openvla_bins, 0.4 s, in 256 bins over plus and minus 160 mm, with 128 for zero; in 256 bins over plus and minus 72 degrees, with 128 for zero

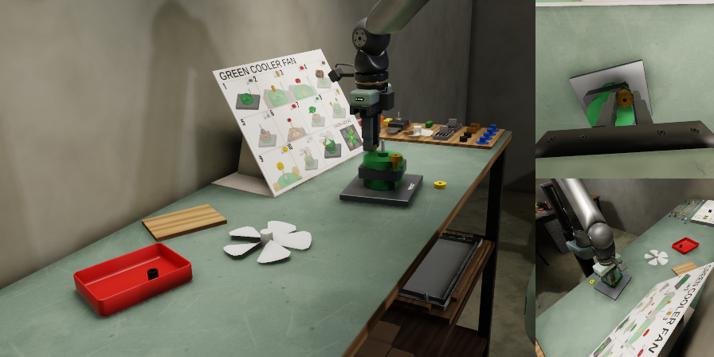R 223 -76 1125, 7 94 33, 57 -31 76, 23. Base. Camera 404, -7 -94 -33

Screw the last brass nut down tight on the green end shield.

128 128 128 134 208 156 0 128 128 128
